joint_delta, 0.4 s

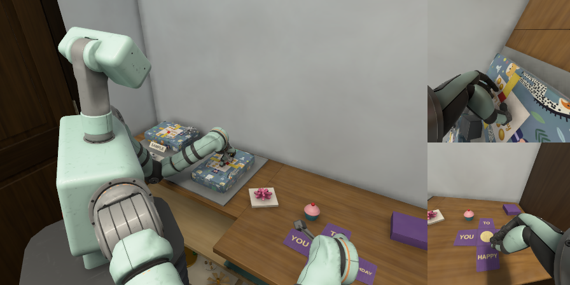R joints 13 65 -1 114 95 -65 55, 475 -303 160, 0 56 -83, 100 -1 0, 0, tips 10 33 104, 18 39 104, 3 41 105. L joints 27 15 -10 109 32 -131 80, 494 270 60, -11 21 -97, -89 -46 1, 18, tips 14 -18 90, 14 -61 92, 6 -37 62. Torso joints 237. Base. Camera 62 -640 750, 33 80 -50, 91 -41 -5

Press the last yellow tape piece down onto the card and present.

R500500500499500500499501t501503499i500502500m500499500 L525482500492506468513501t500500500i500500500m500500500 B500500500
